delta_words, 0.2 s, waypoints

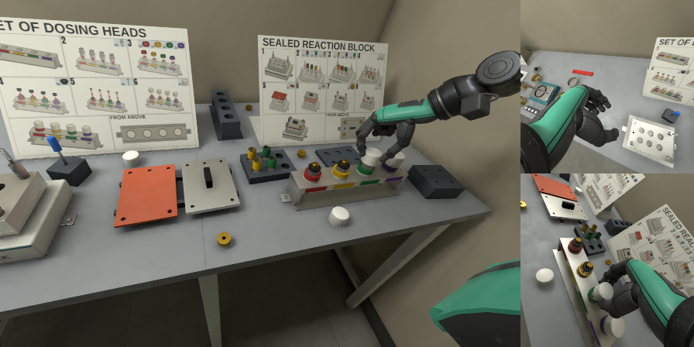R 283 273 400, 0 100 0, -79 0 61, 27, tips 14 26 124, 26 67 125, 7 69 126, -10 43 56, -21 42 51. L -565 54 212, 35 93 11, 80 -23 -55, 44, tips 15 -17 124, 21 -76 125, 4 -76 125, -12 -76 122, -28 -78 110. Base. Head -26 30. Camera 390, 7 67 74, 99 -10 0

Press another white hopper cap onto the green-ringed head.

R down 11 tipaway 0 close 14t507542481i495481493m499478490r500500500l500500500 L right 0 close 1t500501500m500500500r500500500l500500500 B500500500
